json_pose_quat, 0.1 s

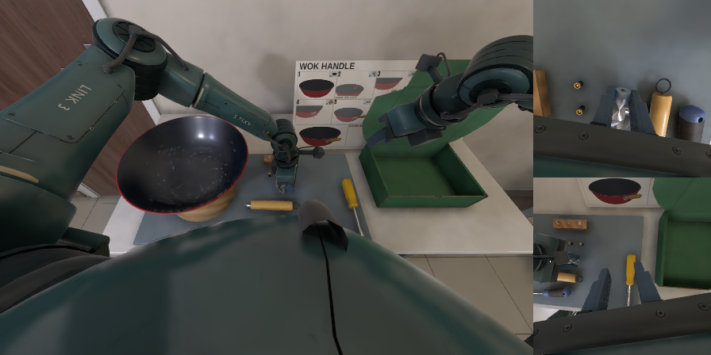R 469 -172 1055, 37 19 -91, 46 -89 0, 34. L 440 6 845, 0 -21 -98, -100 -1 1, 21. Base. Head 12 55. Camera 100 15 1365, 56 12 -82, 21 -98 0
{"right": {"position": [0.469, -0.172, 1.055], "rotation": [0.049, -0.949, -0.232, -0.209], "gripper": 0.034}, "left": {"position": [0.440, 0.006, 0.845], "rotation": [0.075, 0.709, -0.698, 0.072], "gripper": 0.021}, "base": [0.000, 0.000, 0.000], "head": [0.210, 0.961]}

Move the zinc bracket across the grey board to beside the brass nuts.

{"right": {"position": [0.469, -0.172, 1.056]}, "left": {"position": [0.441, 0.006, 0.838], "rotation": [0.074, 0.709, -0.698, 0.073], "gripper": 0.018}}
